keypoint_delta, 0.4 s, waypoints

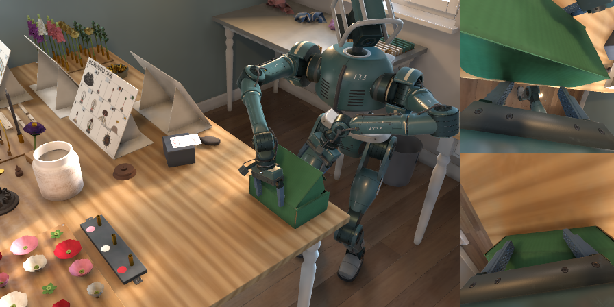R 135 1041 1227, 13 98 -17, -61 22 76, 99. L 277 990 1338, -42 89 16, -58 -40 71, 88. Base. Camera 1109, 0 57 82, 100 0 0

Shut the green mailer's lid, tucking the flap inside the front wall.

R499501500501499501501499500 L479495482510503517514505508 B500500500
